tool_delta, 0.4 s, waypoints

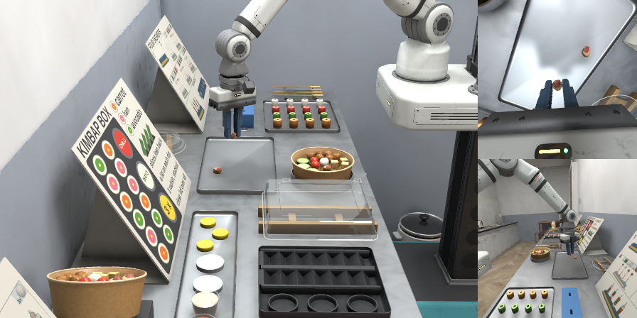R -18 580 1499, -1 100 0, -85 -1 -52, 17. Base. Camera 664, 0 40 92, 100 0 0

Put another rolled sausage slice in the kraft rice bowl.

R630434490501500492497
